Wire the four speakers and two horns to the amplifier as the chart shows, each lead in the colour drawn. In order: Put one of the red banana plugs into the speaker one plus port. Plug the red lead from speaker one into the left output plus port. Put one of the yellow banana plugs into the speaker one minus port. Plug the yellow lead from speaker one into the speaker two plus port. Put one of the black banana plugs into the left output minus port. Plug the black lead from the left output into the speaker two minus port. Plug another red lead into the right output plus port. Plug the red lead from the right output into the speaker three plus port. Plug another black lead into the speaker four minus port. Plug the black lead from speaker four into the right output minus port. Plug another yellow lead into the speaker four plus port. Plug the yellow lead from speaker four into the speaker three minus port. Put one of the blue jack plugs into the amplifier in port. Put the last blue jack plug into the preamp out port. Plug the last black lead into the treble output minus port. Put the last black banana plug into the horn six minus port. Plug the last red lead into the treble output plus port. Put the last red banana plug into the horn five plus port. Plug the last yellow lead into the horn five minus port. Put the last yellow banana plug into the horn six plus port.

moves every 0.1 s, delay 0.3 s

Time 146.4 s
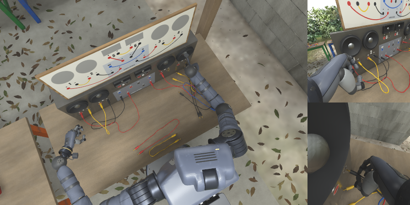C574 R559812409464587533588521542000t517536607i518556609m507545563r490542556l478542551e604779320 L394788289544581540526531409012t517472606i517434608m507456574r490460566l479461560e423759184

hold
hold
R501498499501499500500
R502497498501496501500
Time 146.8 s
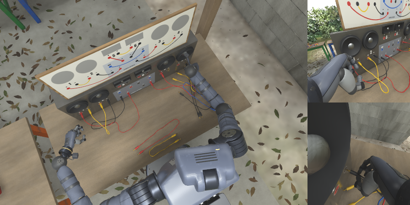C574 R559812409464587533588521542000t517536607i518556609m507545563r490542556l478542551e604779320 L394788289544581540526531409012t517472606i517434608m507456574r490460566l479461560e423759184

R502496498501495501500
R501497499
R499499501500499500500
R498500503
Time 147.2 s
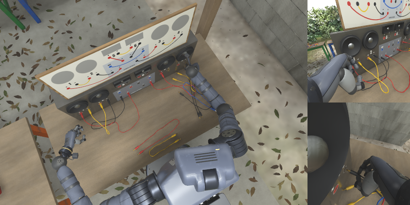C574 R560811408461586533586521546000t517536607i518556609m507545563r490542556l478542551e606779319 L394788289544581540526531409012t517472606i517434608m507456574r490460566l479461560e423759184

R497500504501500500500
R498498505503500501500
R499497505504501502500
R500498503503501502500
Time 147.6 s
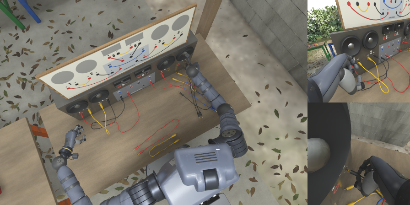C574 R559811409461586533586521547000t517536607i518556609m507545563r490542556l478542551e606779319 L394788289544581540526531409012t517472606i517434608m507456574r490460566l479461560e423759184

hold
hold
hold
hold
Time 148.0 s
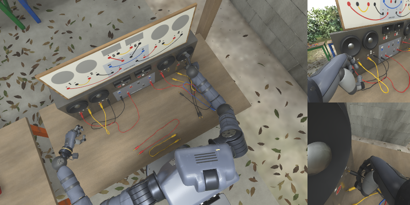C574 R559810411460584537586521547000t517536607i518556609m507545563r490542556l478542551e606779319 L394788289544581540526531409012t517472606i517434608m507456574r490460566l479461560e423759184

R499498503502502501500t505528477i507471475r499501500
R498497504503504502500t506530475i508470473
R497497505503505502500t506530474i508470472
R496498506503506501500
R495498508502505501500
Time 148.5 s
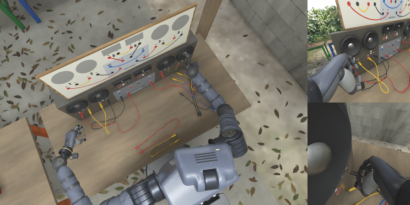C574 R558810411460583539586521546000t516537607i518557609m507545563r490542556l478542551e605780319 L394788289544581540526531409012t517472606i517434608m507456574r490460566l479461560e423759184

R495498509501504500500t508529475
R495498510
R496499509t509529476i509468471
R497499508501501501500e498496505
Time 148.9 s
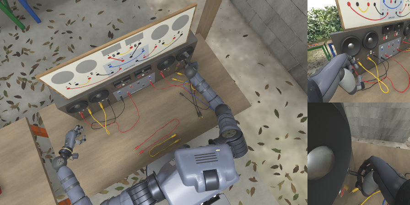C574 R557809413461581544589521540000t514538606i518558609m507545563r489543556l478542551e601780320 L394788289544581540526531409012t517472606i517434608m507456574r490460566l479461560e423759184

hold
hold
R500499504501498500500
R502499500501496500500
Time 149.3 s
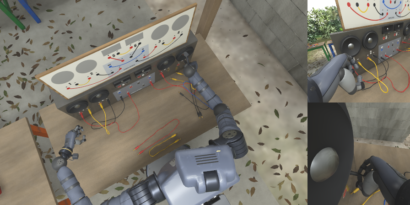C574 R557809413462581544590521538000t514538606i518559609m507545563r489543556l478542551e601779320 L394787289543581540526531409012t517472606i517434608m507456574r490460566l479461560e423759184

R502499499
R501499500
R499499504500502500500
R496498507500503500500
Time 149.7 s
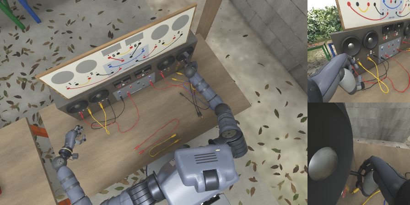C574 R557809413461581544589520542000t515539606i518558609m507545563r489543556l478542551e603780319 L394788289544581540526531409012t517472606i517434608m507456574r490460566l479461560e423759184

R495498509500503500500
R495498511
R495499511500501500500
R496499510
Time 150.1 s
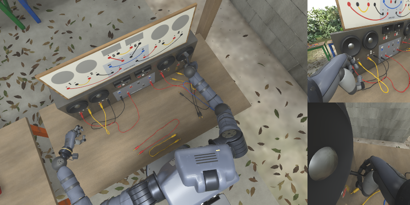C574 R557809413462581544590521539000t514539606i518559609m507545563r489543556l478542551e601779320 L394787288543581540526531409012t517472606i517434608m507456574r490460566l479461560e423759184

hold
hold
R498499506501498501500t505516490i504480488
R500499503500497500500t500500501i500499500
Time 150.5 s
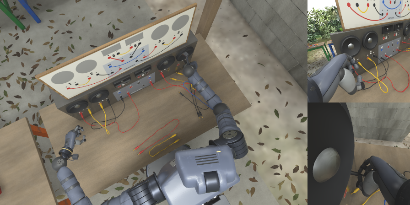C574 R556809414463582544590520537000t513539605i518559609m507545563r489543556l478542551e600779321 L394787288543581540526531409012t517472606i517434608m507456574r490460566l479461560e423759184

R500499501500497500500t500499500i500501500
R500500498500498500500t500498500i499503500
R500501497t501496500i499504500
R501501496499499500500t502491500i499507499m500499503r500499502l500499501
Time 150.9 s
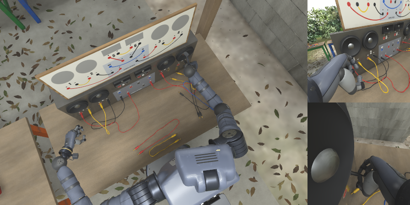C574 R557809414462581544589521540000t512538606i518559610m507545563r489543556l478542551e602779320 L394788289543581540526531409012t517472606i517434608m507456574r490460566l479461560e423759184

R504496493t503492501i500507498m500499507r500499504l500500503
R508491488500499499500t504495500i500503498m500498507l500499503
R511486477500497498500i500500499m500499507r500499507l501498506
R512484464499494497500t502499500i500498500m499500505e530501486
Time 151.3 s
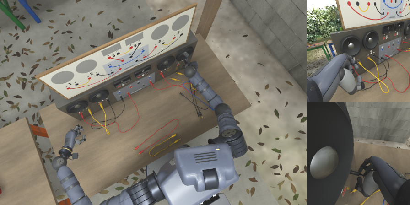C574 R558808411461581543589521542011t515529606i517567608m507544567r490542559l478541553e604780319 L394788289544581540526531409012t517472606i517434608m507456574r490460566l479461560e423759184

R506490454499491495500l500500503e532501482
R500501448499488493500r500500502l501500502e529502479
R493513448499487493500m500500501e524504477
R489521450499487493500l501500501
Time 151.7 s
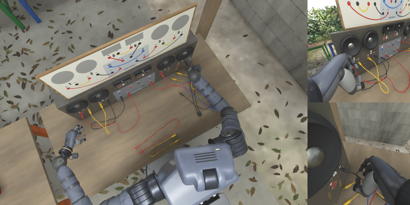C574 R561803398462584539586517548012t517528606i517566608m506543573r490541565l478539558e615781313 L394788289544581540526531409012t517472606i517434608m507456574r490460566l479461560e423759184

R486528454499487492500
R484533458500487492500
R484537465500487493500
R486537472500487493500e503504488
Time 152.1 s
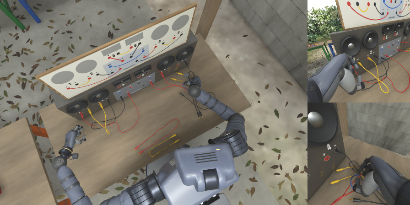C574 R557811376465588531577508564011t517528606i517566608m506543574r490541566l479539559e623783303 L394788289544581540526531409012t517472606i517434608m507456574r490460566l479461560e423759184

R491530483501491495500e502502493
R496521492501496498500
R499510497
R500503499
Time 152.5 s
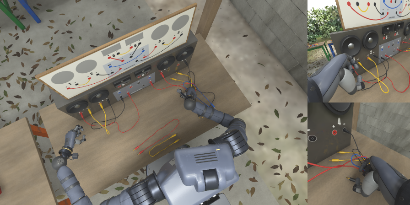C574 R552827363469591527565500576011t517528606i517566608m506543574r490541566l479539559e624785297 L394788289544581540526531409012t517472606i517434608m507456574r490460566l479461560e423759184

hold
hold
R499509504
R498519507
R498521507
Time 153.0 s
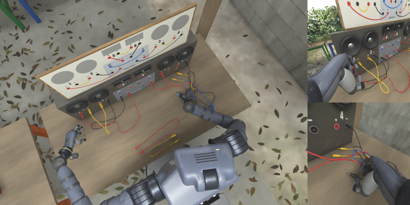C574 R551829363468591527564500577012t517528606i517566608m506543574r490541566l479539559e624785297 L394788289544581540526531409012t517472606i517434608m507456574r490460566l479461560e423759184

R499519506500499500500
R500514504
R500509501
R500505500
